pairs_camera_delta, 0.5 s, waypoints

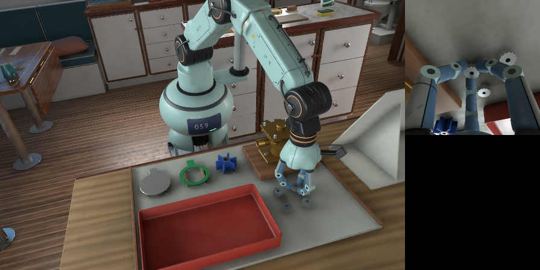R 247 134 773, 9 82 57, -65 48 -59, 19, tips 0 -18 146, 14 6 145, -17 7 146. Base. Camera 593, -8 -82 -56

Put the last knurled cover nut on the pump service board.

position x=-2 y=-16 z=-11 rotation rx=+0.0 ry=-0.1 rz=+0.0 grip=+21 thumb thumb_x=+0 thumb_y=-11 thumb_z=+0 index index_x=+10 index_y=+7 index_z=+1 middle middle_x=-8 middle_y=+7 middle_z=+0
